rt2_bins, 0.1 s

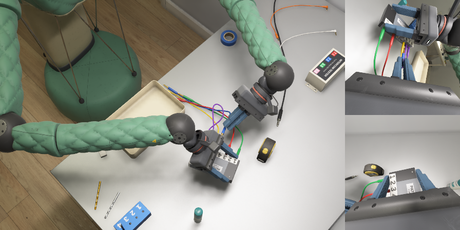R 1027 -260 108, 74 19 -64, 26 -97 0, 70. L 950 -154 127, -23 -80 -55, -76 -21 61, 7. Camera 1190 -681 1289, -30 34 -89, 78 63 -3

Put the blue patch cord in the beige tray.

0 130 124 121 128 128 135 117 125 131 137 130 122 126 255
